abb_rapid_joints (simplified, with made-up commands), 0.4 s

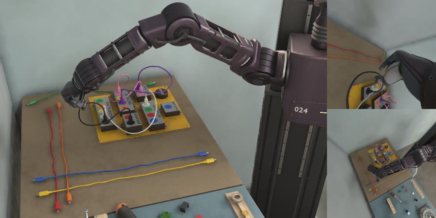R joints 143 39 126 73 -41 45 -120, 232 -684 160, -38 5 -92, -19 -98 2, 9, tips 12 24 105, 13 55 105, 5 37 62, -8 34 56, -18 33 50. Torso joints 571. Base. Camera 1180 -175 829, -81 -21 -55, -24 97 -1
MoveAbsJ [142.8,39.0,125.5,72.7,-41.3,44.9,-120.0], v10, fine, tool0;
g_MoveTo 9.3;
Set_thumb [12.5,23.8,104.5];
Set_index [12.9,54.7,105.2];
Set_middle [4.9,36.6,62.0];
Set_ring [-8.3,34.1,55.5];
Set_little [-18.0,33.2,49.9];
Set_torso [570.7];
Set_base [0.0,0.0,0.0];

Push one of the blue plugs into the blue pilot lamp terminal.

MoveAbsJ [136.0,37.6,129.1,71.4,-47.4,42.6,-127.9], v80, fine, tool0;
Set_thumb [12.4,23.9,104.5];
Set_index [12.7,55.0,105.7];
Set_middle [4.7,36.5,61.9];
Set_little [-17.9,33.2,50.0];
Set_base [-0.1,-0.1,0.0];
